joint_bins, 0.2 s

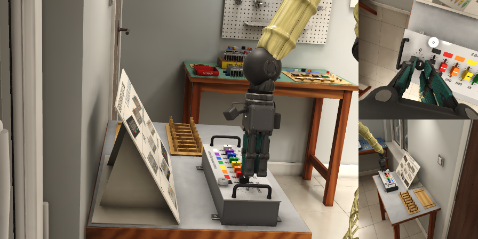R joints 138 0 -15 107 34 -30 14, 737 -330 110, 12 9 -99, -80 -58 -15, 20. Torso joints 602. Camera 1751 53 517, -83 -48 -28, -52 85 7

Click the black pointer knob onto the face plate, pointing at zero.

126 127 128 126 128 128 129 1 128
